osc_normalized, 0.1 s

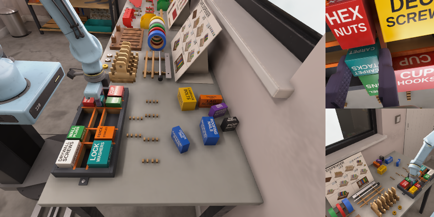R 428 -27 61, 0 0 -100, 0 100 0, 33. Base. Camera 630 -509 510, 5 69 -73, 100 -2 6

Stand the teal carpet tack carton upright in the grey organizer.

[0.000, 0.001, -0.014, 0.000, 0.000, 0.000, 0.47, 0.000, 0.000, 0.000]
